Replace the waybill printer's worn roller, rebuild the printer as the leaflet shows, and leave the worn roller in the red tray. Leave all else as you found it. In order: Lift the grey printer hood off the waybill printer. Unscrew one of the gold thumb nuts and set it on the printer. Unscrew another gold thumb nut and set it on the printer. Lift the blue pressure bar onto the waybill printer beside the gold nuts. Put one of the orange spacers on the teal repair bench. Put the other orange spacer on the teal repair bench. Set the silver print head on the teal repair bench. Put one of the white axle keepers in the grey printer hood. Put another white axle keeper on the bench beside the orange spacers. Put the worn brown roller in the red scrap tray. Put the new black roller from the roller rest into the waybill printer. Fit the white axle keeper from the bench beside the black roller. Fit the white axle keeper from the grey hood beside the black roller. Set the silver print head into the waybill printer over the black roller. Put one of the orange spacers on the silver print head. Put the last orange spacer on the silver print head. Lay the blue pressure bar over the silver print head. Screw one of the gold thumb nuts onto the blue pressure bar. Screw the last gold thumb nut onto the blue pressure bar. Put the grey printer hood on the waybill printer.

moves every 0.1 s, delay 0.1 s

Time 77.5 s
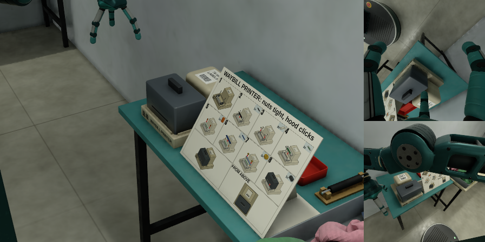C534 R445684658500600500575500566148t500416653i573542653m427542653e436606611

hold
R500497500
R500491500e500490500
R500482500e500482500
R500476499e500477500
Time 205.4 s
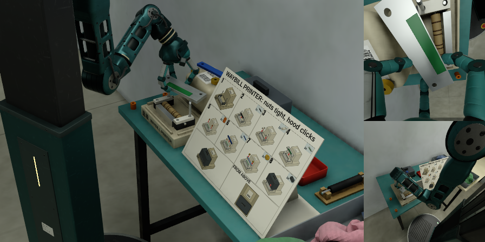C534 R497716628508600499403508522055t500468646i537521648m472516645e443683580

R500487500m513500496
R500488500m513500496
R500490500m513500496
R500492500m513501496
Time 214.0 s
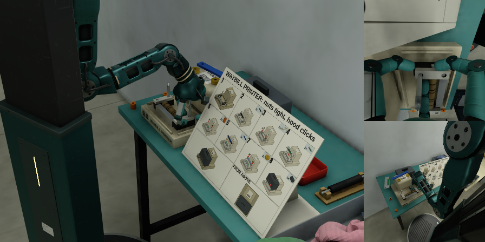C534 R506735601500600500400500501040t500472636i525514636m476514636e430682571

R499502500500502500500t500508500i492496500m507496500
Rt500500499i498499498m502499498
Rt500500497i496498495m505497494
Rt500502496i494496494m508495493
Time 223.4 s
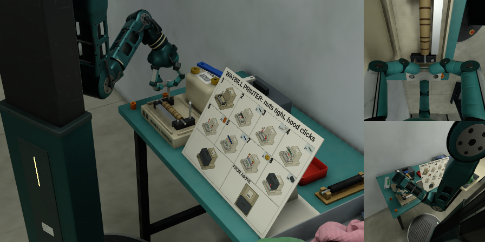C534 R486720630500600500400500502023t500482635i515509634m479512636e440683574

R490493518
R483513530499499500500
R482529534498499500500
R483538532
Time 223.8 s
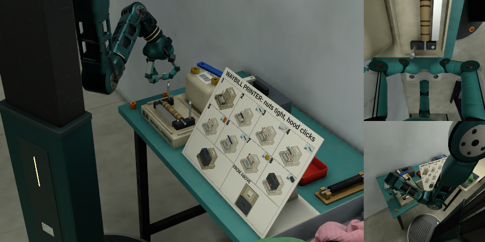C534 R481720639500600499400500501023t500482635i515509634m479512636e442683580

R485544527
R487547522500500500500
R491546516
R495542510
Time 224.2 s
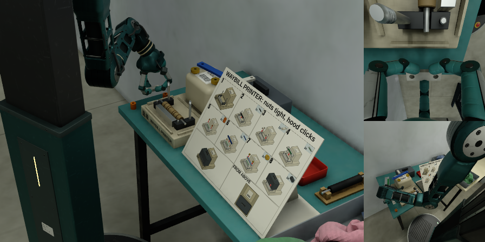C534 R475737649500600497400500501023t500482635i515509634m479512636e444683587

R498530504
R499517501
R500508500t500501499i497498498m509495495
Rt500495501i503502501m503498499
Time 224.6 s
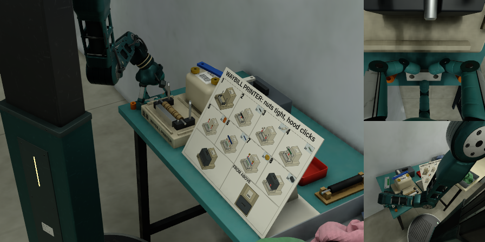C534 R474751652500600497400500501023t500482635i515509634m479512636e444682590

Rt500492502i507504502m498501500
Rt500491502i508505502
Rt500493501i507504502m497502500
Rt500498500i503502501
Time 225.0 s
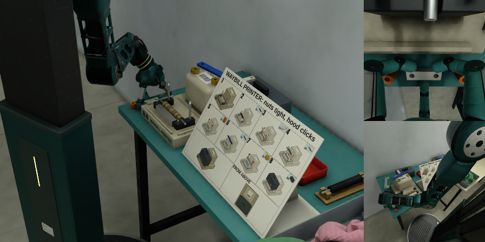C534 R474751652500600498400500501032t500475636i520512635m478512636e444682589

Rm499500500
Ri499500500
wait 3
R500493500t500494501i505503501m495503501
R500484499t500493503i507504503m494504503
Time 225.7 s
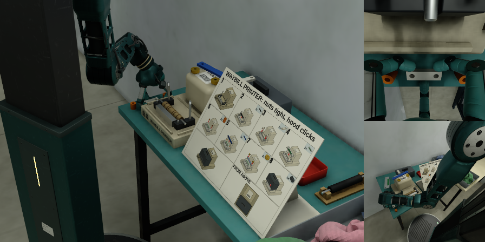C534 R474751652500600498400500501037t500473636i523513636m477513636e444682589

R501472497500499501500
R503461493500498502500t500497502
R506455487499496504500
R509452481499493506500
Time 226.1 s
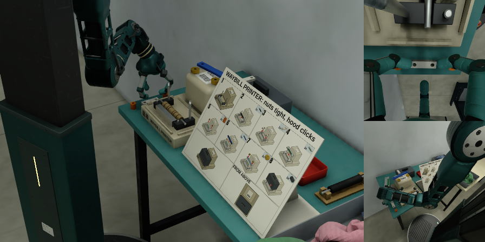C534 R474739651499600498400499499051t500466639i529517639m471517639e444683587

R513454475499490508500
R515458469499488509500
R517463464498487511500
R519469460497485512500
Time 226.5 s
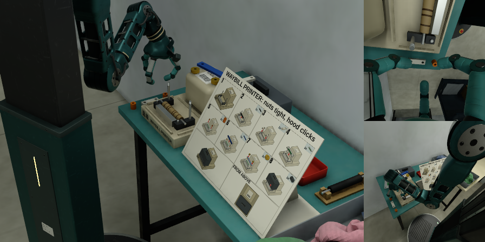C534 R479719640488599497402488485052t500466639i530517639m471517639e444683583

R521481457496483513500
R521495456495483513500
R517518465495487510500
R511538477496491506500
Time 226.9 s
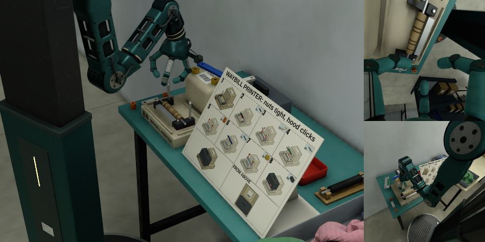C534 R488711619470594486414467462052t500466639i530517639m471517639e447683582

R505547488497495503500
R501544496
R500533499
R500520500
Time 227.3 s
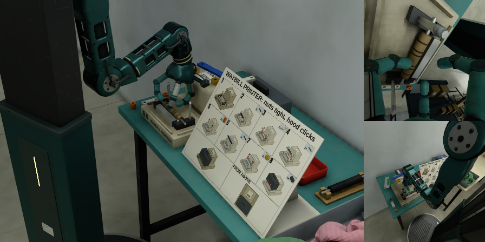C534 R490730614466592481418461458052t500466639i530517639m471517639e444683579

R500510500
hold
hold
hold
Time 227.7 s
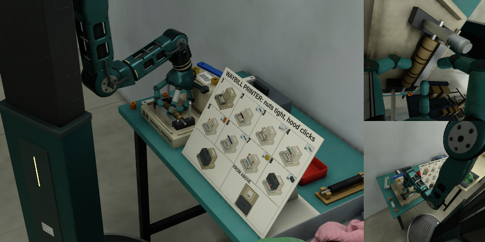C534 R490734614466592481418461458052t500466639i530517639m471517639e443683578

R500501500
R500503500t500503497i498499497m502499497
R500505500t500506497i496498497m504498497
R501504500t500505498i496498498m504498498
R500502500i496498499m504498499
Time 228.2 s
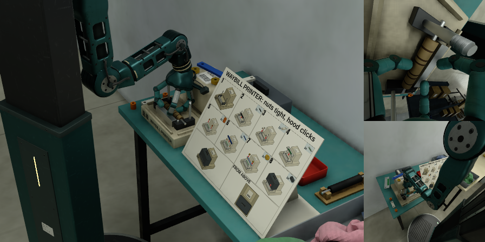C534 R490735614467592481418462458047t500469637i528516637m472516637e443683578

R500501500t500496502i496497500m504497500
Ri496498500m504498500
Ri496498500m504498500
Ri496498500m504498500
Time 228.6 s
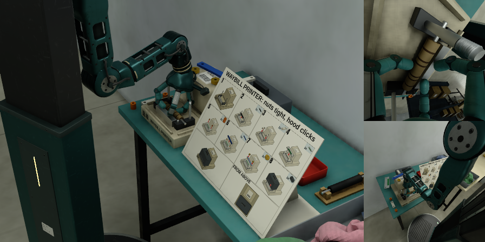C534 R490736614467592481418462458041t500469638i524514636m476514636e443683578

Ri496498500m504498500
Ri496498500m504498501
Ri496498500m504498501
Ri496498500m504498501
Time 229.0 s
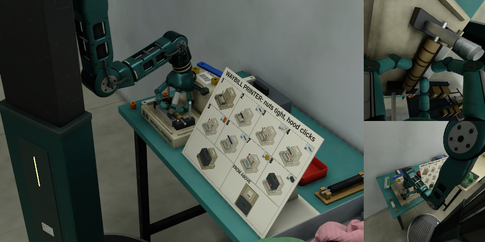C534 R490736614467592481418462458036t500467639i519511636m481511636e443683578

Ri496498500m504498500
Ri496498500m504498500
Ri496498500m504498500
Ri496498501m504498501
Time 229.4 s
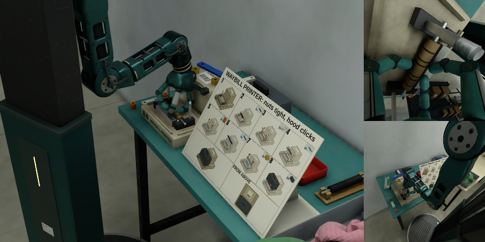C534 R490736614467592481418462458028t500467639i514508636m486508636e443683578

Ri496498501m504498501
Ri496498500m504498500
Ri496497500m504497500
Ri495497500m504497500
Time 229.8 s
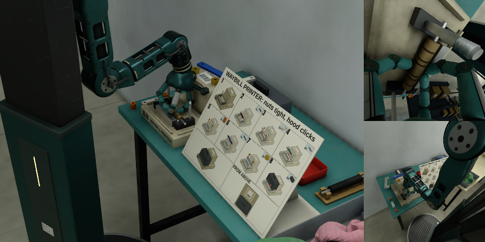C534 R490736614467592481418462458021t500467639i510506637m490506636e443683578

Rm504498500
Ri499500500m502499500
Rt500504498i496498496m504498496
Rt500509495i490494491m510494491
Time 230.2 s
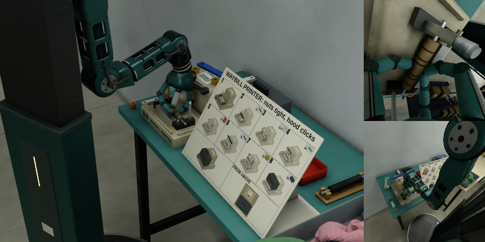C534 R490735614467592481418462458017t500467639i507504637m492504637e443683578

R500501500t500513493i485491486m515491486
R500497500t500511494i484491485m516491485
R501491500i485491487m515491487
R501485500t500512494i485491486
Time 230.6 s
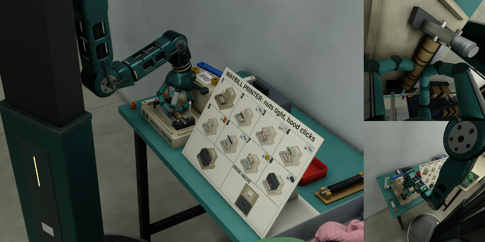C534 R490735614467592481418462458013t500470637i506503635m494504635e443683578

R501483501
R500484500
R499488500
R500494500
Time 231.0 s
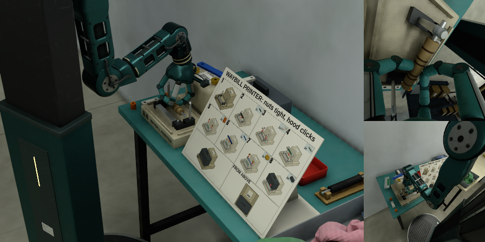C534 R490728614467592481418462458012t500470637i506503636m494503635e444683579

R500498500
hold
hold
R500499500
R500495500e500495500
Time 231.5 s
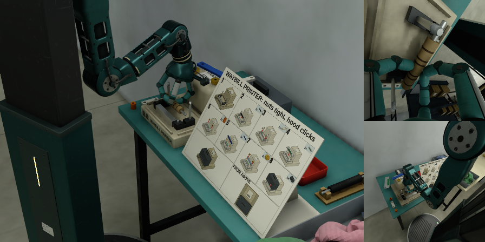C534 R490727614467592481418462458012t500470637i506503636m494503635e444683579

R500487500e500487500
R500480500e500481500
R500475500e501479501
R500474500e501479501
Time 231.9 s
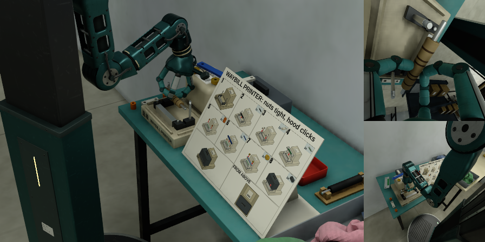C534 R490720614467592481418462458012t500470637i506503636m494503635e444678579

R500478500e501479500
R500480500e500479500
R500485500e499479499
R500493500e499487499
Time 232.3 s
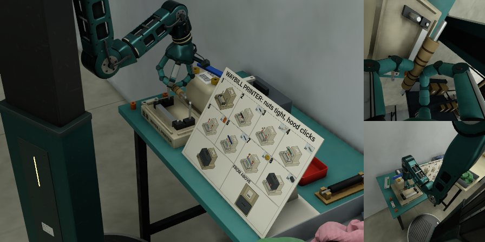C534 R490710614467592481418462458012t500470637i506503636m494503635e445669579

hold
hold
hold
hold
hold
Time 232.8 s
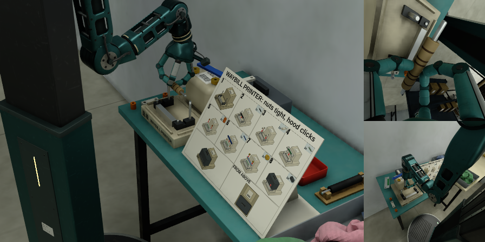C534 R490710614467592481418462458012t500470637i506503636m494503635e444666579

hold
B500500499
R500499501 B500500498
R499499501 B500500497
R499499501500499500500 B500500496
B500500494
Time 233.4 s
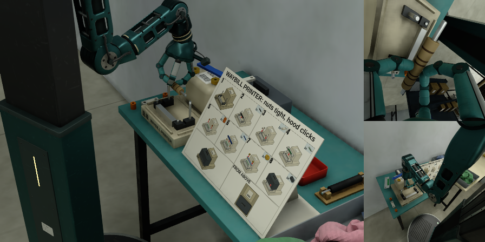C534 R490710614467592481418462459012t500470637i506503636m494503635e444666579

R499500501 B500500494
R498500502501499500500 B500500493
R498500502 B500500493
R498499503500499500500 B500500492
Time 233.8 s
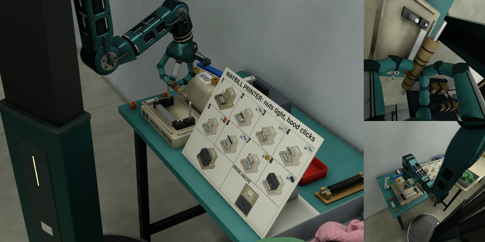C534 R491710614466592482417462459012t500470637i506503636m494503635e444666578

R497499503500498500500 B500500491
R497500503500498500500 B500500490
R497500504 B500500489
R496500504500498500500 B500500489
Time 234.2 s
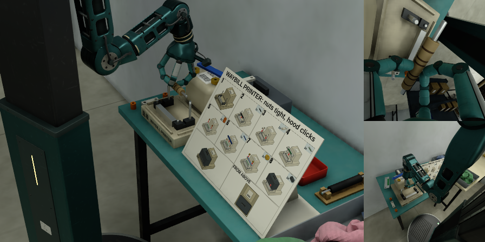C534 R491710613466592482417462459012t500470637i506503636m494503635e445666578

R496499504 B500500488
R496499505500498500500 B500500487
R496500505500498500500 B500500486
R495500505500497500500 B500500486
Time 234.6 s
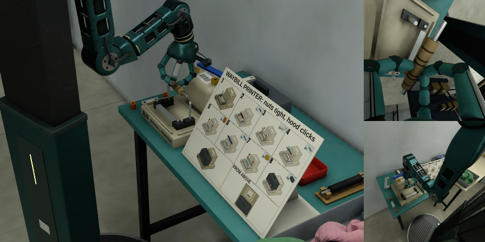C534 R491710613466592482417462460012t500470637i506503636m494503635e445666578

R495500506500497500500 B500500485
R495499506500498500500 B500500484
R495499506500498500500 B500500483
R494500506500497500500 B500500483
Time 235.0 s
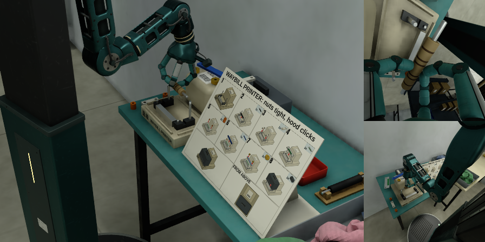C534 R492710613466592482416462461012t500470637i506503636m494503635e446666577

R494500507501496500500 B500500483
R494500507501497500500 B499500482
R494499507500497500500 B499500481
R493499507500497501500 B500500480
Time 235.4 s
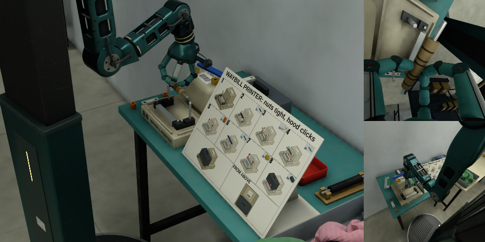C534 R492710612466592482416462461012t500470637i506503636m494503635e446666576

R493499508500496501500 B500500480
R494500509500496500500 B500500480
R494500509500496500500 B500500479
R493500509500496500500 B500500478
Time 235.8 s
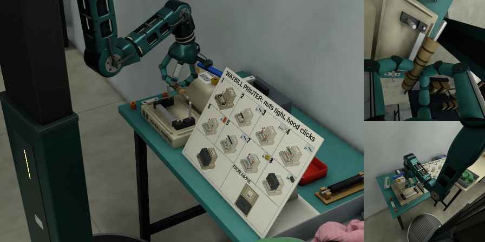C534 R492710612466592482416461461012t500470637i506503636m494503635e447666575

R492500509500496500500 B500500478
R492499509501496500500 B500500478
R492499509501496500500 B500500477
R492500509500496500500 B500500477
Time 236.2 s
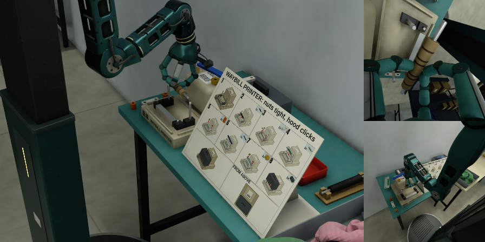C534 R492710612466592483416462461012t500470637i506503636m494503635e448666574

R492500509500496500500 B500500477
R492500510500496500500 B500500476
R492499510500496500500 B500500476
R492499510500495500500 B500500476
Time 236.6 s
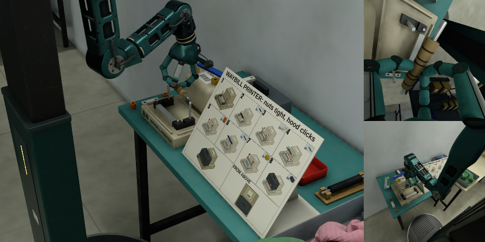C534 R493710611466592483416462462012t500470637i506503636m494503635e449666573

R491500510501495500500 B500500476
R491500510501496500500 B500500475
R491499510500496500500 B500500475
R492499511500495500500 B500500475
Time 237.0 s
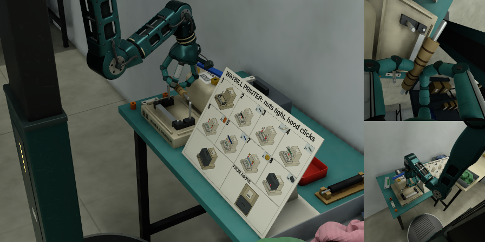C534 R493710611466592483416462462012t500470637i506503636m494503635e450666572

R492500511500495501500 B500500475
R491500511500495501500 B500500475
R491500510500495500500 B500500475
R491500510501495500500 B499500475
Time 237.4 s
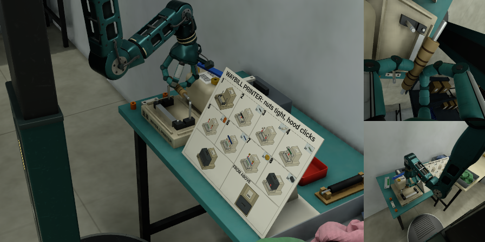C534 R493710611465592483416461462012t500470637i506503636m494503635e451666571

R491499510501496500500 B499500475
R491499510500496500500 B500500475
R491499511500495500500 B500500475
R492500511500495500500 B500500475
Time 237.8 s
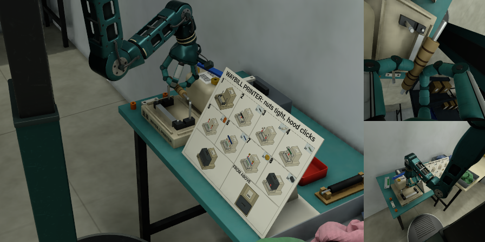C534 R493710611465592483415462463012t500470637i506503636m494503635e452666570

R492500511500495500500 B500500475
R492500511500495500500 B500500476
R491499511501496500500 B500500476
R491499510501496500500 B500500476
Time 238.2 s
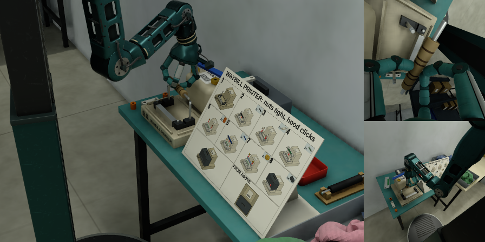C534 R493710611466592483416462463012t500470637i506503636m494503635e453666569

R491500510500495500500 B500500476
R492500510500495500500 B500500477
R492500510500496501500 B500500477
R492500510500496501500 B500500477
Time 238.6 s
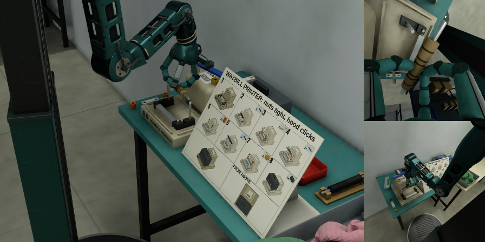C534 R493710611466592483415462463012t500470637i506503636m494503635e453666568

R492499510500495500500 B500500478
R492499510501495500500 B500500479
R492500510501496500500 B500500479
R492500509500496500500 B500500479
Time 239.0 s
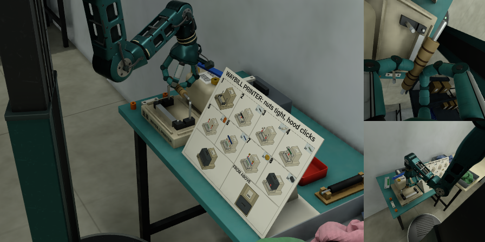C534 R493710611465592483416462462012t500470637i506503636m494503635e454666568

R493499509500496500500 B500500479
R493499509500496500500 B500500480
R493500509500496500500 B500500481
R493500509500496500500 B500500481
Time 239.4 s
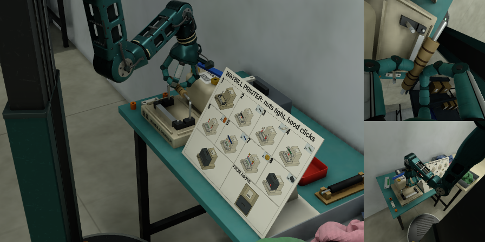C534 R493710611466592483416462462012t500470637i506503636m494503635e455666567

R493499508500497500500 B500500481
R493499507501497500500 B500500483
R493500508501496500500 B500500483
R494500508500496500500 B500500484
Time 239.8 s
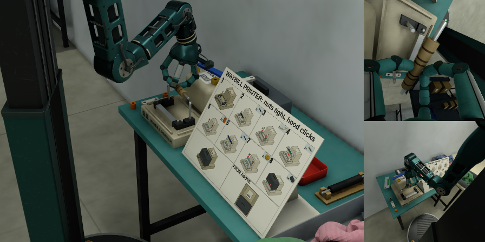C534 R493710611466592483416462462012t500470637i506503636m494503635e455666566

R494500507500497500500 B500500484
R494500507500497500500 B500500485
R495500507500497500500 B500500486
R495499506500497500500 B500500487
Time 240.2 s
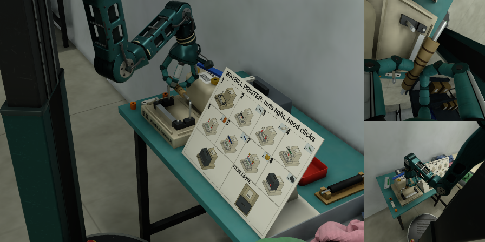C534 R493710611466592483416462462012t500470637i506503636m494503635e455666566

R495499506 B500500487
R495499506500498500500 B500500488
R496500505500497500500 B500500489
R496500505 B500500490
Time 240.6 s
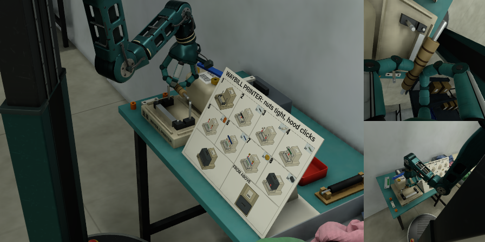C534 R493710611466592483416462462012t500470637i506503636m494503635e456665566

R496499505500498500500 B500500490
R496499505500498500500 B500500491
R497500504501498500500 B500500492
R497500503501498500500 B500500493
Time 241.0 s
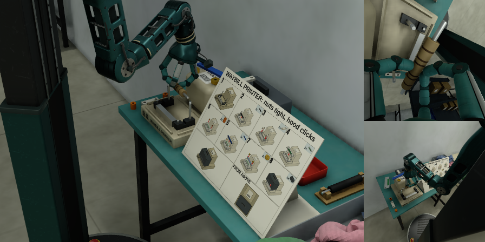C534 R492710612466592482416462462012t500470637i506503636m494503635e456665566

R497500503 B500500494
R497499503500499500500 B500500495
R498499503 B500500496
R498500503500499500500 B500500496
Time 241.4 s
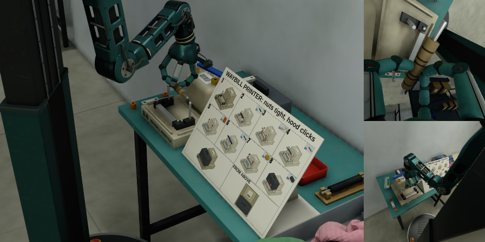C534 R492710612466592483416462461012t500470637i506503636m494503635e456665566

R499500502
R499499501500499500500 B500500498
R499499501
R494500507500497500500
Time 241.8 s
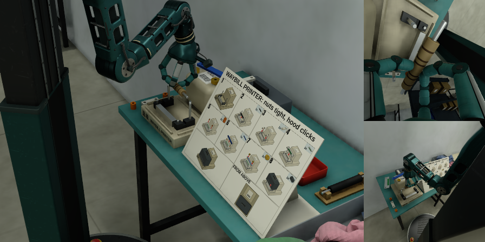C534 R492710612466592482416462461012t500470637i506503636m494503635e456665566

R491500508500496500500 B501500499
R493500505 B503500498
R495500502 B504500497
R494500501 B505500497
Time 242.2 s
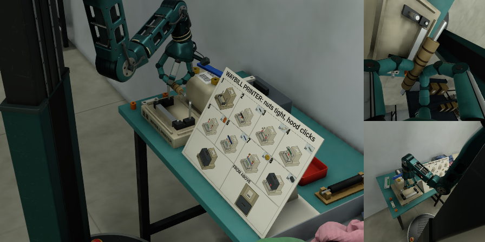C534 R490710614467592481418462458012t500470637i506503636m494503635e457665566

R492499502500499501500 B507500496
R491499503 B509500494
R490500504500499500500 B510500493
R488500503 B511500493
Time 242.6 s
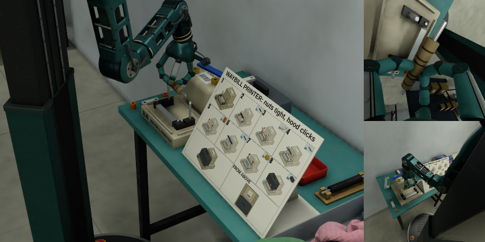C534 R490710614466592481418461459012t500470637i506503636m494503635e459665565

R486500504500499500500 B512500493
R484500505500498500500 B513500492
R484499506 B513500491
R483499506500499500500 B514500490
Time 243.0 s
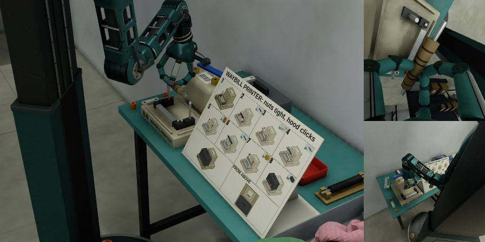C534 R490710614467592481417462459012t500470637i506503636m494503635e462666562

R482500506500498500500 B515500490
R482500506 B516500490
R481500507501498501500 B516500490
R480500507501498501500 B517500489
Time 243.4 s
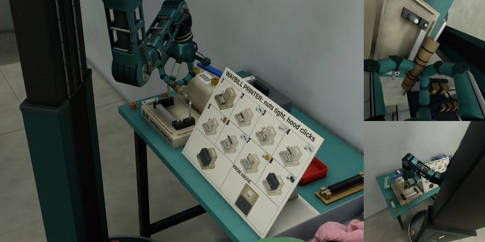C534 R491710614467592481417462459012t500470637i506503636m494503635e467666560

R480499507500498500500 B517500489
R481499507500498500500 B516500489
R481500508500498501500 B516500489
R480500508500498501500 B516500489
